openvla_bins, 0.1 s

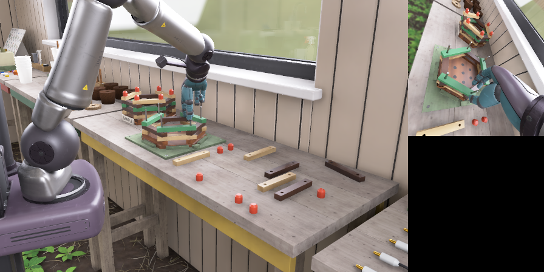R -48 -65 1167, -2 96 28, -16 -28 95, 26, tips 15 29 126, 23 70 126, 3 70 126, -10 40 66, -22 39 60. Base. Camera 422, -1 -95 -32

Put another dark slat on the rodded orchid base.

140 129 121 130 122 126 98 128 129 128 129 124 128 128 126 128 128 128 128 128 128 128 128 128 128
